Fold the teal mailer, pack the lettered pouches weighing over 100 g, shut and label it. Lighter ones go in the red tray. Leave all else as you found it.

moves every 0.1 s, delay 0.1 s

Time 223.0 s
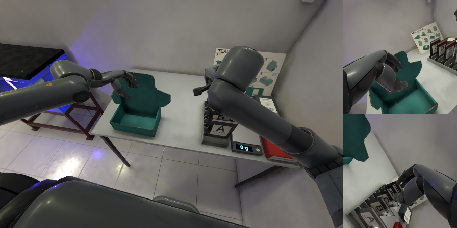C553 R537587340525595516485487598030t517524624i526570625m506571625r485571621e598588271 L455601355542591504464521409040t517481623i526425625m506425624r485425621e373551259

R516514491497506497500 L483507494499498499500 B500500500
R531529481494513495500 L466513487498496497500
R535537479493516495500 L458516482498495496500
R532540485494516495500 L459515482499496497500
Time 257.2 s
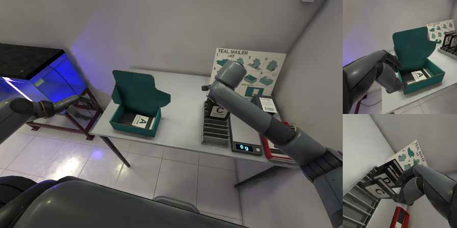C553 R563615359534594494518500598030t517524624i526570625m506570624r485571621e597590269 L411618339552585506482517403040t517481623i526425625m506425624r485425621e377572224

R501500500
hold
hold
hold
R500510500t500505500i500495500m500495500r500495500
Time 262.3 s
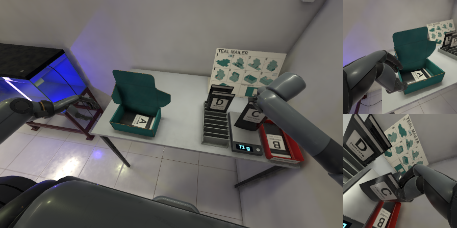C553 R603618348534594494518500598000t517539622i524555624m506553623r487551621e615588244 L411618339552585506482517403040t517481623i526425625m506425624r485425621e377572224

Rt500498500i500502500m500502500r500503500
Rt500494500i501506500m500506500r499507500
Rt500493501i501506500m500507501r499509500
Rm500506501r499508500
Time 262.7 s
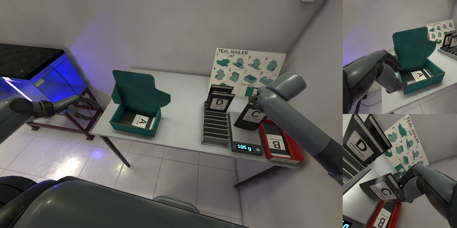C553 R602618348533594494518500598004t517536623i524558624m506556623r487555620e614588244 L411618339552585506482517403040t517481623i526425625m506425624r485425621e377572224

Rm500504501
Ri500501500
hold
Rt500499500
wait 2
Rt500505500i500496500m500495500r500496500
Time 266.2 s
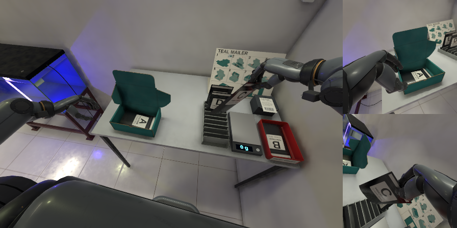C553 R569579339484594532451465580000t517541623i524554625m506551624r487549621e625569226 L411618339552585506482517403040t517481623i526425625m506425624r485425621e377572224

R456503508498498509500
R452509508497504509500
R449513508497506509500
R446515508497506508500
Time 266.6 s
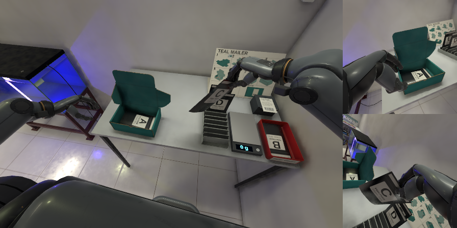C553 R549581342471592528454461580000t517541623i524554625m506551624r487549621e622575238 L411618339552585506482517403040t517481623i526425625m506425624r485425621e377572224

R446516507498506508500
R448517507499505508500
R449518507500504508500
R450517506505499507500
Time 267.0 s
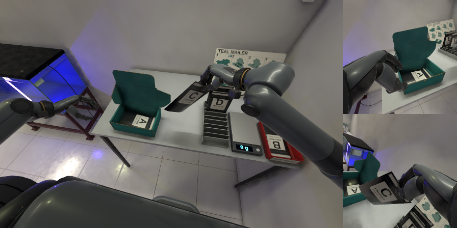C553 R526588346463589527465459584000t517541623i524554625m506551624r487549621e612588250 L411618339552585506482517403040t517481623i526425625m506425624r485425621e377572224

R451517506511493505500
R451517505515490503500
R451516506516489503500
R452516506516488503500
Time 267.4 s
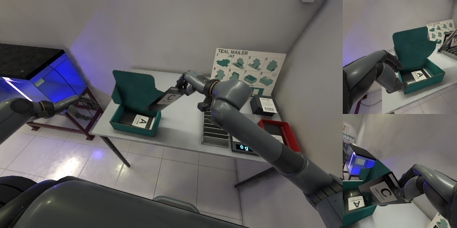C553 R504595349454581536460445573000t517541623i524554625m506551624r487549621e599600256 L411618339552585506482517403040t517481623i526425625m506425624r485425621e377572224

R453517506516488503500
R455518506516489503500
R458519506516489503500
R462521506516489503500
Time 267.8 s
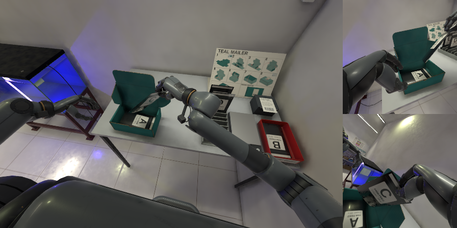C553 R484602352444570545452429551000t517541623i524554625m506551624r487549621e587608260 L411618339552585506482517403040t517481623i526425625m506425624r485425621e377572224

R466523506516489503500
R472525505516489503500
R478527505516489503500
R485532505513491502500t505533482i498476488m500490495r500494497
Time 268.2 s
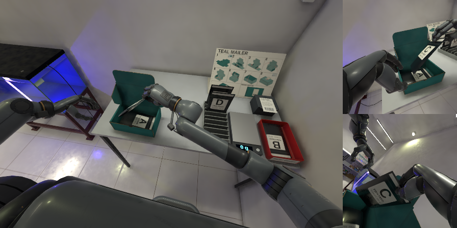C553 R469611354434556550448418524000t517541623i524554625m506552624r487549621e578609265 L411618339552585506482517403040t517481623i526425625m506425624r485425621e377572224

R490540507508494502500
R494546508504498502500
R497547508501500502500
R499543505500500503500
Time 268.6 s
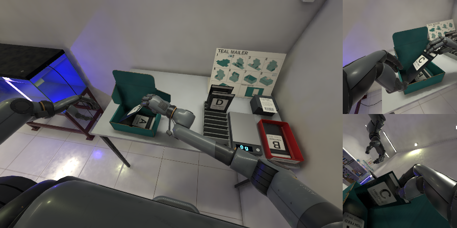C553 R465626357429549551449415511000t517541623i524554625m506552624r487549621e571608269 L411618339552585506482517403040t517481623i526425625m506425624r485425621e377572224

R501535503501500504500
R502527501501500505500
R501520499501500505500
R501513500
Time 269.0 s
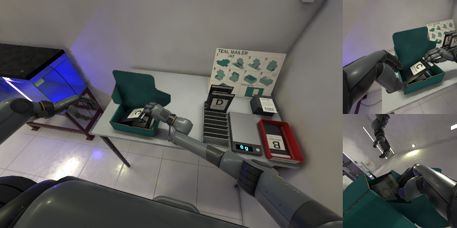C553 R464642359426544551454412510000t517541623i524554625m506551624r487549620e561610270 L411618339552585506482517403040t517481623i526425625m506425624r485425621e377572224

R500506500500500501500
hold
hold
hold
hold
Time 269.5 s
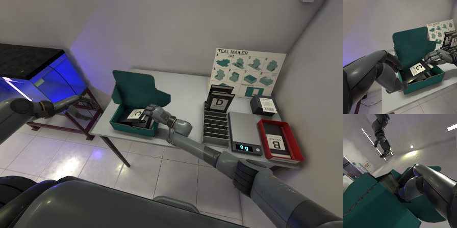C553 R464645358425542551457410509000t517541623i524554625m506551624r487548620e558610270 L411618339552585506482517403040t517481623i526425625m506425624r485425621e377572224

hold
R500501501
hold
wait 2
R499498500499500496500t503518493i499487495m500495498r500498499
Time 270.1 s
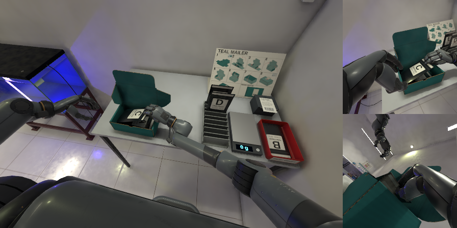C553 R464646359425542551457410509000t517541623i524554625m506551624r487548620e557610270 L411618339552585506482517403040t517481623i526425625m506425624r485425621e377572224

R498496499498500492500t500501500i500499500m500499500r500499500
R499496499498500490500t500499500i500501500m500501500r500501500
R499497500498500489500t500501500i500500499m500500499r500500499
R499498500497500487500t500502499i500501500m500501500r500501500
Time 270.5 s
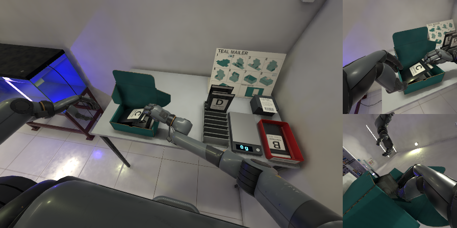C553 R464645359428548550450414511000t517539624i524554625m506552625r487549621e561609270 L411618339552585506482517403040t517481623i526425625m506425624r485425621e377572224

R500499500496500484500
R501500500496500482500t500496499i501506500m500507500r499508501
R503501500496500481500t500498499i500504499m500506499r499508500
R503502500496500481500t500492499i501508499m500510499r499508499
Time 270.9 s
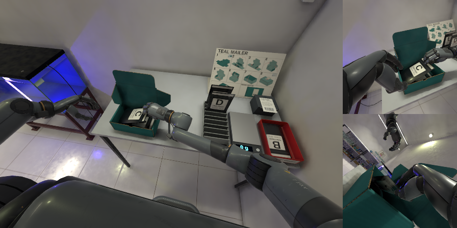C553 R464645359443567547431430515002t517537623i524557625m506554625r487551621e567605273 L411618339552585506482517403040t517481623i526425625m506425624r485425621e377572224

R502502500496500482500t500494500i500503500m500504500r500505500
R501503500496500482500t500489500i501506501m500507501r499509501
R502504500496500481500t500491500i500504500
R502504500496500481500t500487500i501508500m500508500r499510500
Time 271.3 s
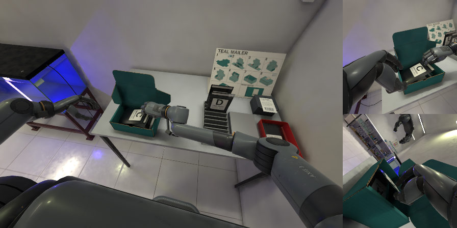C553 R465647358464583543414452519018t517528623i525563625m506563624r486561621e571594282 L411618339552585506482517403040t517481623i526425625m506425624r485425621e377572224

R501503500496500481500t499493500i500503500m500503500r500504500
R500500500496500481500i501506500m500505500r499506500
R501495501496501481500t500502501
R502487499496505485500i500503500m500503500
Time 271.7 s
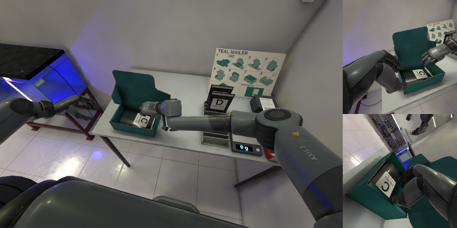C553 R467650358488592537404479521035t516518623i526570625m506569625r485570621e565575293 L411618339552585506482517403040t517481623i526425625m506425624r485425621e377572224

R503478495497509489500t500503501
R506468488498514493500t500502500
R509461484499516496500t500502500r500499500
R511465485503512501500i500499500m500499500
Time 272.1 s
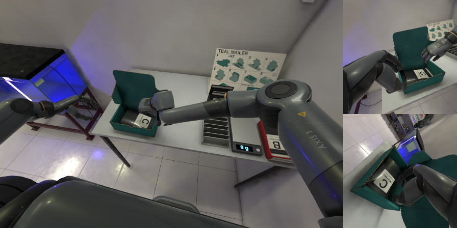C553 R469641355509594533406498533035t517521624i526573625m506572625r485573621e562559298 L412618339552585506482517403040t517481623i526425625m506425624r485425621e377572224

R512473487509506505500
R514481489513501508500i500499500
R516485490515498510500t500501500r500499500
R517488490516497510500i500499500
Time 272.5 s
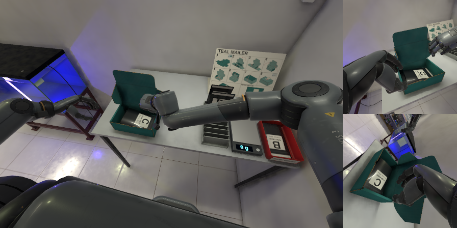C553 R474628350508590542411488543033t517522624i526572625m506572625r485572621e575560295 L411618339552585506482517403040t517481623i526425625m506425624r485425621e377572224

R517489490516496510500t500501500
R517490491517496510500m500499500
R517492492517496510500t500501500
R518493492516496510500
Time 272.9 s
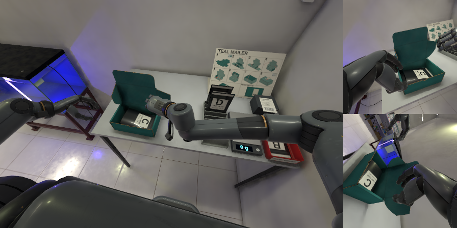C553 R480623347495580560412468535032t517523624i526571625m506571625r485571621e590574285 L411618339552585506482517403040t517481623i526425625m506425624r485425621e377572224

R519494493516497510500i500499500r500499500 L500500500
R519494494514500507500
R519494494511504503500
R516490496506510500500
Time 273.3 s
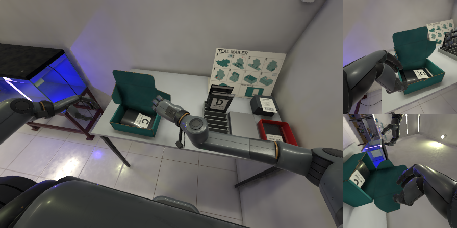C553 R488618344482560578418448522030t517523624i526570625m506570625r485570621e598590268 L411618339552585506482517403040t517481623i526425625m506425624r485425621e377572224

R515489497501516496500e502493505
R514489497499519494500e497490512
R514489497498519494500
R515489496498519494500
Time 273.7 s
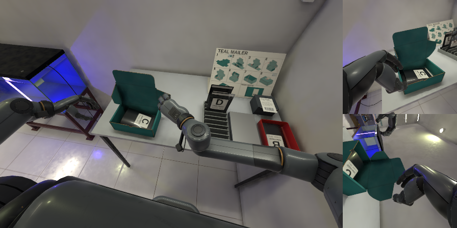C553 R496613343501557582422449536030t517524624i526570625m506570625r485570621e599590267 L411618339552585506482517403040t517481623i526425625m506425624r485425621e377572224

R516490495498519493500
R516490496498519493500
R516491497498519494500
R517493497498519494500e484506509
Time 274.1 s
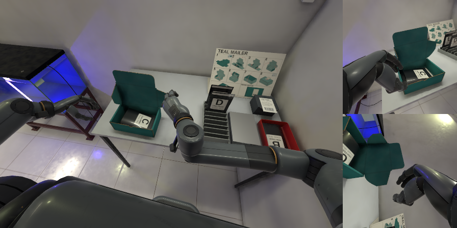C553 R503608341527559576431457558030t517524624i526570625m506570625r485570621e595592271 L411618339552585506482517403040t517481623i526425625m506425624r485425621e377572225

R519496497498518494500e485505508
R521497498496517497500e489506504
R523499499494516502500e493507499
R525499504492515506500
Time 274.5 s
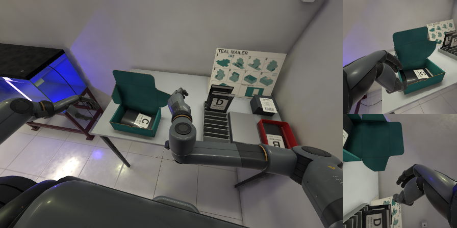C553 R513606340550559563446464576030t517524624i526570625m506570625r485570621e589594273 L411618339552585506482517403040t517481623i526425625m506425624r485425621e377572224

R528500509491514508500
R531501515490514509500
R534503519490514510500
R536503524491514510500
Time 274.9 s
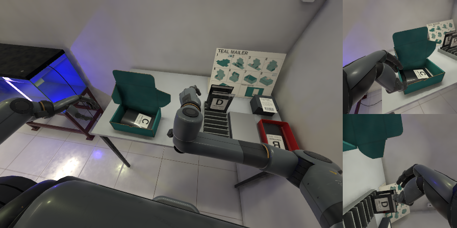C553 R525606343554572543468470590030t517524624i526570625m506570625r485570621e590596271 L411618339552585506482517403040t517481623i526425625m506425624r485425621e377572224

R538504527491514509500e504496500
R539505530490513510500
R541506533491513510500
R542507535491513510500
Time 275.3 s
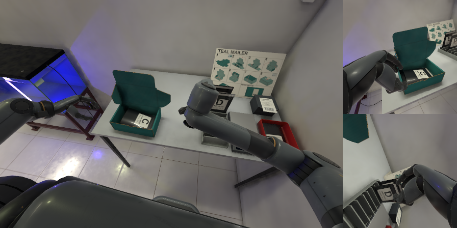C553 R539608352550583524488480597030t517524624i526570625m506570625r485570621e591596270 L411618339552585506482517403040t517481623i526425625m506425624r485425621e377572224

R543508536491513509500
R543510536491512509500
R540510534493511508500
R525506521496507505500
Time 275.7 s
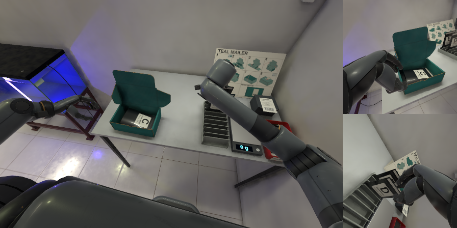C553 R559613368538592499512496599030t517524624i526570625m506570625r485570621e589593274 L411618339552585506482517403040t517481623i526425625m506425624r485425621e377572224

R509502507
hold
hold
hold
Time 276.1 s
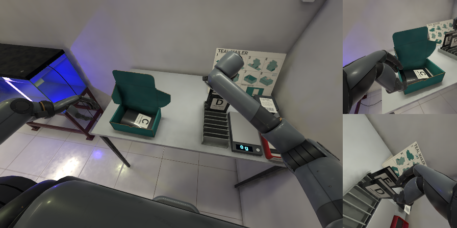C553 R565615373533594493518501598030t517524624i526570625m506570625r485570621e588591276 L411618339552585506482517403040t517481623i526425625m506425624r485425621e377572224

hold
R500510501t500505500i500495500m500495500r500495500e502500499
R500519501
R501522501t500505500i500495500m500495500r500495500
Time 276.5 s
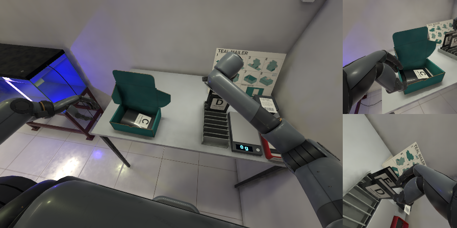C553 R565616373534594494518500598028t517525624i526569625m506569625r485569621e588591276 L411618339552585506482517403040t517481623i526425625m506425624r485425621e377572224

R500521500i500498500m500498500r500496500
R500513500t501508498i500495499m500498499
R500504500t500502500i500498500m500498500
R500500500t500506498i500496499m500498499
